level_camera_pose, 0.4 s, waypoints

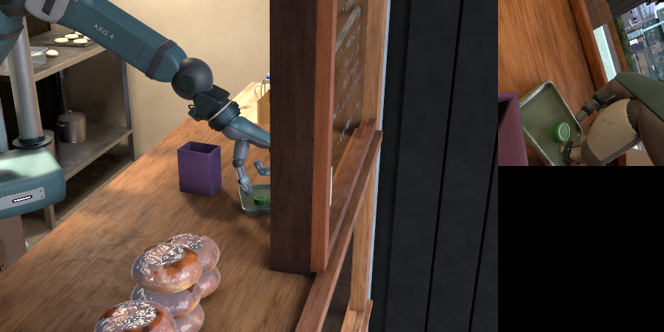R 15 506 1094, 6 95 -32, 98 0 18, 19, tips 15 24 124, 15 71 125, 7 43 74. Camera 544, -1 39 92, 100 2 0
R504627523506595468598500518019t500500500i500500500m500500500

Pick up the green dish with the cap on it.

R504626524506595469598500519023t500496501i499503501
